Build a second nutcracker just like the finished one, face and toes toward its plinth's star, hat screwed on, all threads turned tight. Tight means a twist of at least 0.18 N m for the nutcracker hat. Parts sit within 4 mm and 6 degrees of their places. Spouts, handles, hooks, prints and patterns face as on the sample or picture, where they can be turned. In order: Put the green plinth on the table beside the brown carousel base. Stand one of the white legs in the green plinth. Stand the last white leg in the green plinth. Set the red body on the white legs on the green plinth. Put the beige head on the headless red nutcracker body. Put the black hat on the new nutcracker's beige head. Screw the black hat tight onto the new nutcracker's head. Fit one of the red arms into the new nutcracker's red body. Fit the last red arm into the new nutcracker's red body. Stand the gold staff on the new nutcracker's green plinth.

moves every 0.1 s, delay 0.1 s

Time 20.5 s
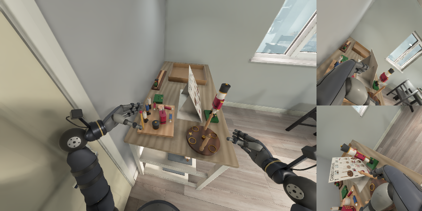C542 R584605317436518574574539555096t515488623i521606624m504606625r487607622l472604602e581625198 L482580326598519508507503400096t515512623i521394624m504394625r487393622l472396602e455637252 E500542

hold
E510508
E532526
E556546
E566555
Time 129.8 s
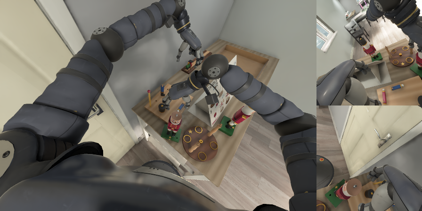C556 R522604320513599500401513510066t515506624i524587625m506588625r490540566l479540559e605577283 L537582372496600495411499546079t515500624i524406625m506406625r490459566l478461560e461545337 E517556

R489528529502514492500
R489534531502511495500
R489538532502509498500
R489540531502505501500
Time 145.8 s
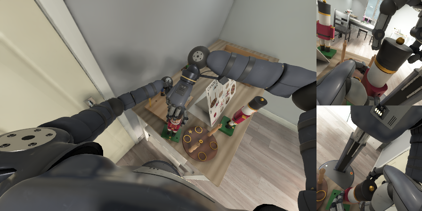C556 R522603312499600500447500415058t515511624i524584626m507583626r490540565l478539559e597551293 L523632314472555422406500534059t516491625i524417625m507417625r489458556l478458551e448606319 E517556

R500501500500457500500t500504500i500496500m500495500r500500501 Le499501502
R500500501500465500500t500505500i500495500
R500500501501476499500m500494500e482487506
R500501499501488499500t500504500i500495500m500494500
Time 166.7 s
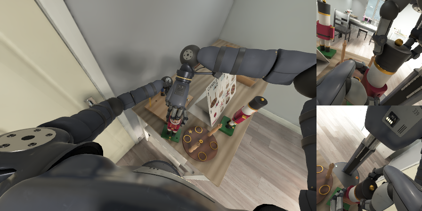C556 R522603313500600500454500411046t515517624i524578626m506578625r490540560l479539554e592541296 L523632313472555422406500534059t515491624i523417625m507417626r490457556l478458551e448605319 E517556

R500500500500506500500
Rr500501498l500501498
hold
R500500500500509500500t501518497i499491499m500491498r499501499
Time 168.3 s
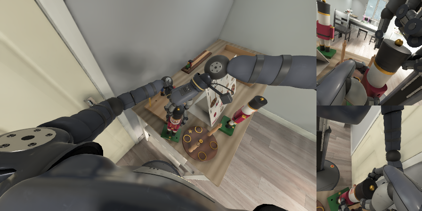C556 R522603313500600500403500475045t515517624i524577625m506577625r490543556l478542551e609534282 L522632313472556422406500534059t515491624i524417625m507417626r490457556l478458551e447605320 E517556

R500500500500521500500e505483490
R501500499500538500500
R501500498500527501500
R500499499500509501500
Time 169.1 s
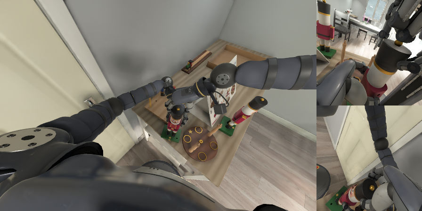C556 R522603312500600500401500511045t515517624i524577625m506577625r490543556l478542551e610524277 L523632313472555422406500534059t515491624i524417625m507417626r490457556l478458551e448605319 E517556

R500500500
Rt501515497i499492499m500492498 Lt502469495m499514497
Rt499500500i500499500m500499500
Rt500499500i500502500m500501500
Rt500498500i500503500m500503500
Rt500497500i500504500m500504500
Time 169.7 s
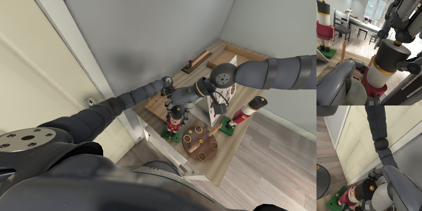C556 R522603312500600500401500511048t515515624i524578625m506577625r490543556l478542551e610525277 L523632313472556422406500534059t515491624i524417625m506417626r490457556l478458551e448605319 E517556

Rt500494500i500505500m500506500r500499502l500499501
Rt500496500i500503500m500503500r500498504l501497503
Rt500498500r500499503l500499504
Rr500499507l501499503
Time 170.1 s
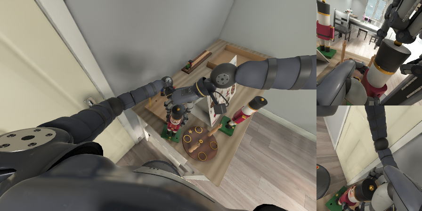C556 R522603313500600500401500511058t515510624i524583625m506583625r490542558l478541552e610525277 L523632313472556422406500534059t515491624i524417625m506417626r490457556l478458551e448605319 E517556

Rt500501500m501500500l501499505
R500500500500495500500
R500500500500487500500r500500502l500500504e501513505
R500500500500476500500l500500502
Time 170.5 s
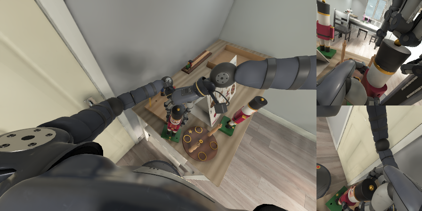C556 R522603313500600500400500506058t515510624i524583625m507583625r490541565l479539558e611526278 L523632313472556422406500534059t515491624i524417625m506417626r490457556l478458551e448605319 E517556

R500500500500465500500e492528517
R500500500500458500500
R499500500500455500500e477520524
R499500500500455500500
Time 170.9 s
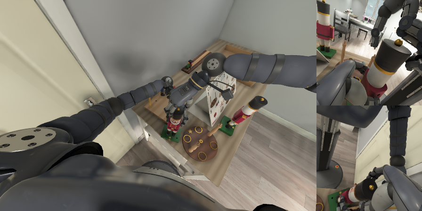C556 R522603312500600500411500454058t515510624i524583625m507583625r490541566l478539560e608536284 L522632313472556422406500534059t515491624i524417625m506417626r490457556l478458551e447605319 E517556

R499500500500456500500e468508523
R500500499500456499500
R500500499500455499500e465502519
R500500500500455500500
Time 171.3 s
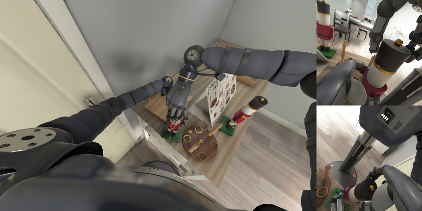C556 R522603312500600500460500409058t515510624i524583625m507583625r490541566l478539560e595541294 L523632313472556422406500534059t515491624i524417625m506417626r490457556l478458551e447605319 E517556

R500500500500456500500e467500514 Lt503468495
R500500500500461499500t500505500i500495500m500495500
R500500499501470499500
R500500499500482500500t500505500i500495500m500495500e489497503
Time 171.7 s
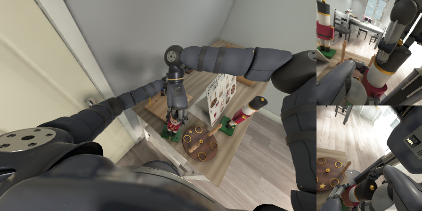C556 R522603312500600500520500402053t515513624i524581625m507581625r490541566l478539560e581542300 L523632313472556422406500534059t515491624i524417625m506417626r490457556l478458551e448605319 E517556

R500500500500493500500t500504500i500495500m500495500
Rt500499500i500499500m500499500
Rt500510499i499495500m500495499r500500499l501500499
Rt501521496i499490498m499490497r500500497l501500497
R500500500500511500500t502530493i499486497m499486496
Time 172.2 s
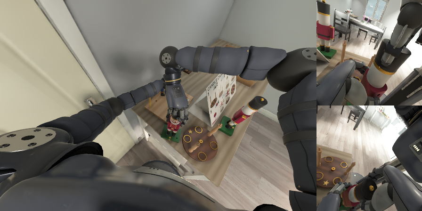C556 R522603312500600500530500405048t515514625i524578626m507578626r490541566l479539559e578541301 L523632313472556422406500534059t515491624i524417625m506417626r490457556l478458551e448605319 E517556

R500500500500530500500t502528493r500500497l501500497e519502494
R501500500500533500500t503529493i498484497m500485496r500500497l501501497
R501500500500518500500
Rr500500497l500500498
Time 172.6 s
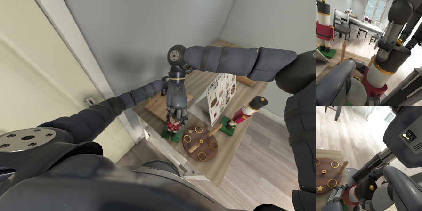C556 R522603312500600500503500400045t515517624i524577625m506577625r490540562l479539556e584541299 L523632313472556422406500534059t516491624i524417625m506417626r490457556l478458551e448605319 E517556

Rl500500498
Rr500501497l500500498
R501500500500511500500
R501500500500531500500e523499490
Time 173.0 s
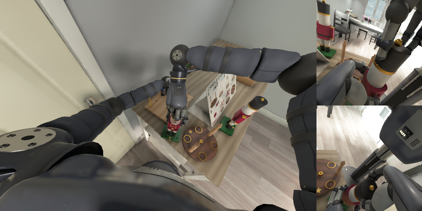C556 R522603312500600500494500400045t515517624i524577625m506577625r490540559l479540553e585542299 L523632313472556422406500534059t516491624i524417625m506417625r490457556l478458551e448605319 E517556

R501500500500533500500r500501498l500501499
R501500500500517500500
R500500500500505501500
Rr499501499l500501499
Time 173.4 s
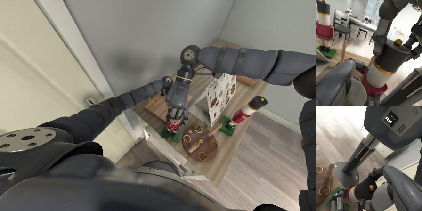C556 R522603312500600500459500409045t515517624i524577625m506577625r490542556l478541551e592542296 L522632313472556422406500534059t516491624i524417625m506417625r490457556l478458551e447605319 E517556

hold
R501500500500505500500
R501500500500524500500e518494489
R500500500500535500500
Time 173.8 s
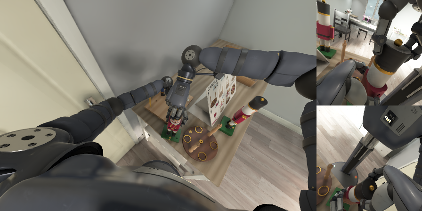C556 R522603312500600500456500410045t515517624i524577625m506577625r490543556l478542551e594542295 L523632313472556422406500534059t516491624i524417625m506417625r490457556l478458551e448605319 E517556

R501500499500523500500
R500500499500508500500
hold
R499500501
